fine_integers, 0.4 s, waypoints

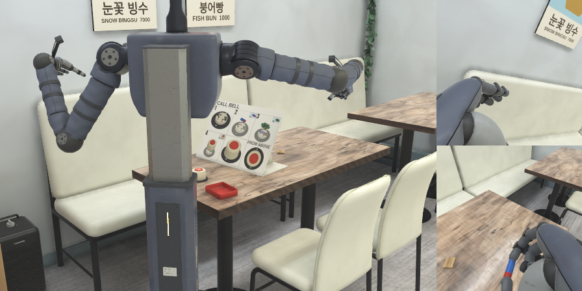R 590 -570 310, 19 50 -85, 93 -36 0, 13, tips 17 26 106, 17 65 108, 6 43 69, -10 41 61, -21 40 55. L 344 492 460, 73 -51 -45, -64 -74 -19, 96, tips 15 12 123, 21 -106 124, 4 -106 125, -13 -107 122, -28 -104 102. Base. Camera -1525 -337 713, 95 12 -28, 12 -99 -1
59020,-57026,31016,-22640,-15553,-6509,1329,1675,2598,10622,1739,6506,10821,627,4349,6856,-964,4107,6099,-2125,4030,5501,34365,49174,46039,23048,-10144,15139,9600,1501,1198,12309,2111,-10563,12425,400,-10609,12530,-1256,-10691,12154,-2815,-10436,10223,0,0,0

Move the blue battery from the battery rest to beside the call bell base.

59025,-57022,31029,-22641,-15554,-6508,1014,1721,2744,10554,1776,6246,10707,625,4350,6897,-973,4125,6089,-2094,4028,5486,34369,49180,46046,23047,-10144,15139,7129,1500,1195,12310,1576,-10564,12422,573,-4357,7709,-1063,-3979,7260,-2077,-3706,7651,2,0,-7
